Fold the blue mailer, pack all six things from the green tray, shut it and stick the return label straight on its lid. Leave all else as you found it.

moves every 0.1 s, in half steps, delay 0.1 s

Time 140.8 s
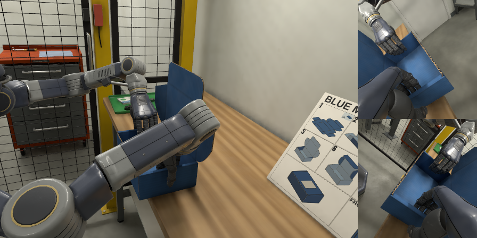C524 R496605391500600500458500591033t515523624i521571626m504571626r488571622l472574609e454575322 L470604446499600500458500591033t515477624i521429625m504429625r488428622l473426609e399581503

Ri500493500m500495500r500495500l500495500 Lt500495500i500505500r500505500l500504500
Rt500504500i500496500m500496500r500495500l500495500 Lt500496500i500505500m500505500r500506500l500505500
Ri500496500m500496500r500495500l500494500 Lt500496500i500505500m500505500r500505500l500505500
Rt500503500i500494500m500495500r500495500l500494500 Lt500496500i500505500r500506500l500505500
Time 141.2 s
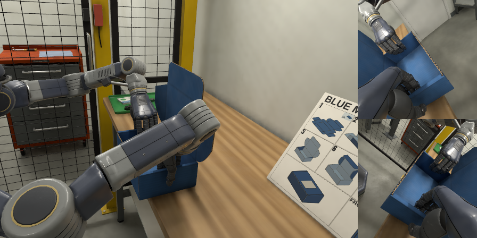C524 R496605391500600500458500591022t515527624i521563626m504565625r488565622l472568609e454575322 L471605447499600500458500591022t515472624i521435625m504434625r488435622l473431609e398581503

Rt500504500m500495500r500495500l500494500 Lt500496500i500505500m500505500r500506500l500505500
Rt500504500i500495500m500495500r500495500l500494500 Lt500496500i500505500m500505500r500506500l500505500
Rt500504500i500494500m500495500r500495500l500494500 Lt500496500i500505500m500505500r500506500l500505500
Rt500504500i500499499m500495500r500495500l500494500 Lt500496500i500502500m500505500r500500499l500505500
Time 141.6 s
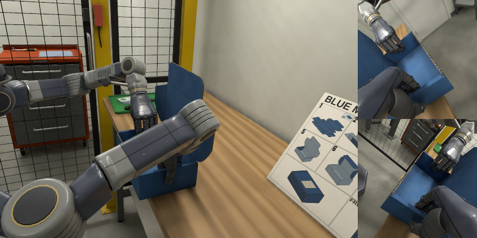C524 R496605391500600500458500591012t515532624i521558626m504559625r488559622l472560609e454575322 L471605446499600500458500591011t515467624i521441626m504440625r488441622l473438609e398581503

Rt500504500m499500500r500497500l500495500 L498500501502500499500t500496500i500500499m499500500l500505500
Rt500502500i500500499r500500499 Lt500497499i500504499m500501499r500503499l500506500
Rt501507498i500492499m500497499r500498499 Lt501490496i500509497m500504498r500502499
Rt502515495i499488497m501494498r500497499l501497499 Lt502482493i499513496m500507497l501502499
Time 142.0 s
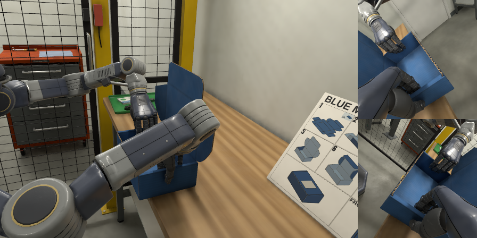C524 R496605391500600500458500591008t515534625i521557625m503558626r488556622l472555610e454575322 L471604446500600500458500591007t515464625i521442625m504442626r488442622l472443610e399581503

Rt502520492i499485495m501493497r500497499 Lt502480492i499512495r500503499l501503499
Rr500496499 Lt502480492r500502499
Rt502521492i499486495m500494498 Li499512496l501502499
Rm500494498l502497499 Ll501503499
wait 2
R499498496 L498498501
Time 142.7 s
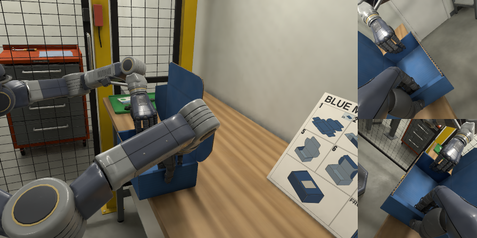C524 R496605391500600500458500591004t515535624i521554626m504555625r487555622l472554610e454575322 L471605446500600500459500591004t515463624i520444626m503443625r487443621l472444610e399581503

R499492496e501490502 L498490501e500488500
R499478496e501476502 L496476501e500474500
R499462496e501462502 L496462501e498462501
R499450496e501452502 L496450501e500452500
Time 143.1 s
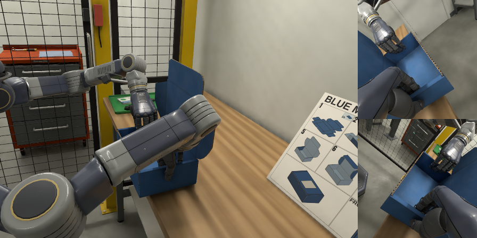C524 R496601391500600500458500591004t515535624i521554626m504555625r487555622l472554610e454572322 L471601446500600500459499591004t515463624i520444626m503443625r487443621l472444610e399578503

R499442496e501446504 L497442503e502448499
R499444496e502450506 L499444503e501450497
R500450496e501454504 L498450501e502454499
R501458497e501458504 L498458501e502460499
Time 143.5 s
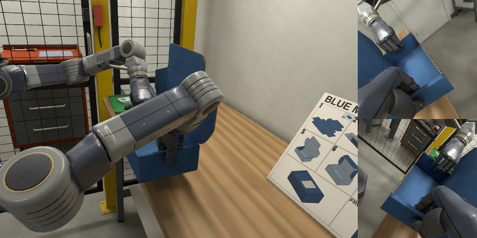C524 R496589391500600500458500591004t515535624i521554626m504555626r487555622l472554610e454562322 L471589446500600501459499591004t515463624i520444626m503443625r487443621l472444610e399567503

R499464498e501464504 L497464503e500466500
R499462496e501464502 L497462503e500466500
R499464496r501496498l500498499e501466502 L496464501e500466500
R499468496e501466502 L498468501e499466498
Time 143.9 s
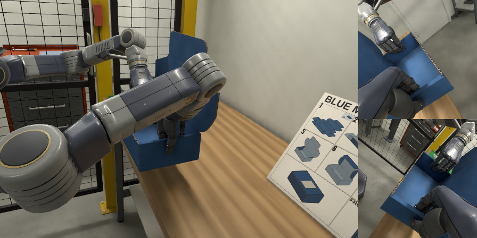C524 R496581391500600500458500591004t515535624i521554626m504555626r487555622l472554610e454553323 L471581446500600500459500591004t515463624i520444626m503443625r487443621l472444610e399558503

R499476496e500472500 L499478503e498472501
Re500486500 Lt501481493i500512495l502503499
L496498501
hold
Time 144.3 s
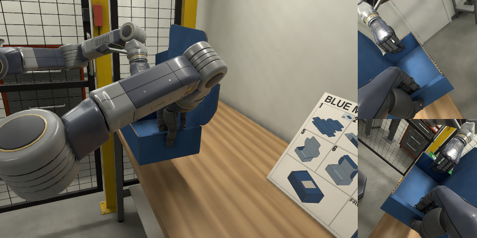C524 R496578391500600500458500591004t515535624i521554626m504555625r488555622l472554609e454548322 L471578446500600501459499591004t515463624i521444626m503443625r487443621l472444610e399553504

hold
hold
R454496509500506500500 L461496515500504500500
R412496521500510500500r500497499l502498499 L426496530500508500500
R391492524500510500500e483518449 L411494536500508500500
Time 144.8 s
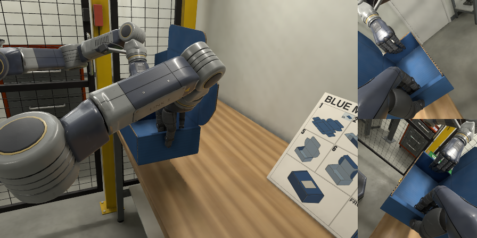C524 R493578392500600500459500591004t515535624i521554626m504555625r488555622l472554609e453549320 L468578447500600501460499592004t515463624i521444626m503443625r487443621l472444609e396554505

R392492526500512500500e483506455 L411494536500508500500
R394494525500512500500l500499500e485508465 L413494535498508501500
R396496524503510501500e490506474 L414496533498510501500
R396496524503510501500e490498480 L414496533500510500500e432514519
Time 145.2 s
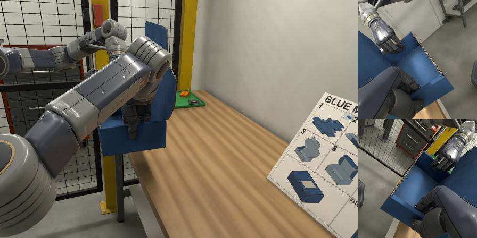C524 R470577398500600499466501594004t515535624i521554626m504555625r487555622l473554609e450552310 L449577455500600500466500594004t515463624i521444626m503443625r487443621l472444609e381558512

R394496525501512502500e495496487 L414496533501510502500
R394492525500512500500 L415492534501510502500
R400496523500510500500 L420494530501508502500l500502499e434518506
R437494513 L449494519e456506502
